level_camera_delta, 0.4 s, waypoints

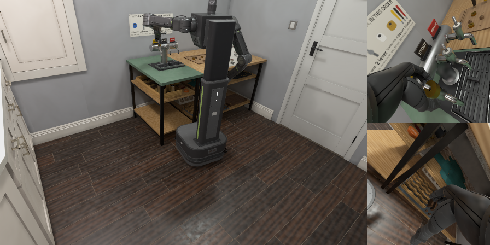R 436 914 2029, 20 98 2, -56 10 83, 81, tips 13 -10 103, 18 89 104, 3 90 105, -11 90 102, -24 88 86. L -217 524 2213, 0 100 -2, 2 -2 -100, 38, tips 13 -14 104, 20 -65 105, 5 -65 106, -8 -34 55, -18 -33 49. Base. Camera 1515, 3 55 84, 100 -5 0

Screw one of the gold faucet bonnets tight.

R500500501501501501500t500500500i500500500m500500500r500500500l500500500 L501498502502405501500t499499500i500500500m500500500r500499500l501501501 B500500500
